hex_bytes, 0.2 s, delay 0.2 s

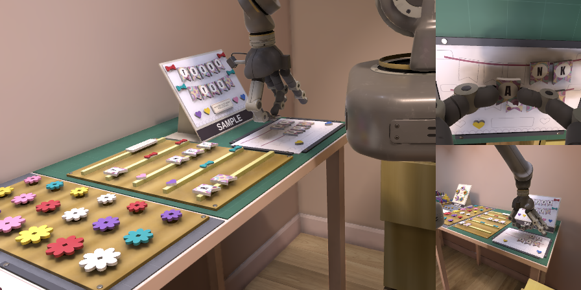R 104 280 1094, 5 100 6, 59 -8 80, 21, tips 0 -24 158, 30 121 161, 0 21 160, -30 120 161. Camera 321, -3 30 95, 100 9 0

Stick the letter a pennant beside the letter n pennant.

803807847800800800E1A8008008008007F180D8008008008007EE816
